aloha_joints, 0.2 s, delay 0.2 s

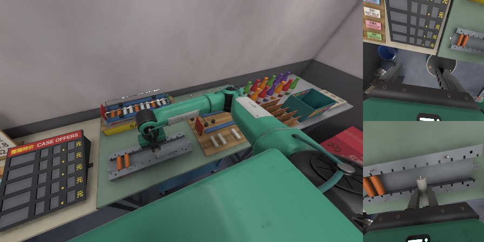R joints 71 23 -88 116 -108 93 93, 433 -16 929, 0 -1 -100, -1 -100 1, 20. L joints 19 104 -1 132 112 -94 41, 352 414 1173, 0 0 -100, 0 -100 0, 110. Torso joints 689. Base. Head -22 50. Camera 126 -26 1475, 59 -24 -77, -37 -93 0
[0.334, 1.814, -0.016, 2.309, 1.961, -1.649, 0.711, 1.00, 1.246, 0.400, -1.542, 2.027, -1.887, 1.620, 1.625, 0.19, 0.689, 0.000, 0.000, 0.000, -0.384, 0.871]

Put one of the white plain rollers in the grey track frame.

[0.337, 1.814, -0.018, 2.308, 1.961, -1.649, 0.710, 1.00, 1.256, 0.222, -1.553, 1.865, -1.885, 1.610, 1.644, 0.10, 0.688, 0.000, 0.000, 0.000, -0.383, 0.871]
